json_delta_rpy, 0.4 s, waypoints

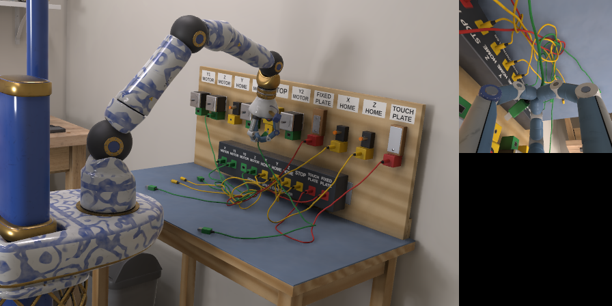R 594 0 212, 11 18 -98, -66 75 7, 1, tips 0 -6 134, 9 5 130, -7 6 135. Base. Camera -689 -1252 582, 66 71 -23, 74 -67 7

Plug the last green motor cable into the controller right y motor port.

{"arm": {"position": {"x": -41.9, "y": 34.1, "z": 17.4}, "rotation": {"roll": -5.6, "pitch": 3.7, "yaw": 32.4}, "grip": 0.00, "thumb": {"thumb_x": 0.0, "thumb_y": 5.0, "thumb_z": -4.1}, "index": {"index_x": -0.6, "index_y": 0.2, "index_z": -0.1}, "middle": {"middle_x": 8.0, "middle_y": -6.0, "middle_z": -4.9}}, "base": {"forward": -0.2, "left": 0.0, "turn_left": 0.0}}
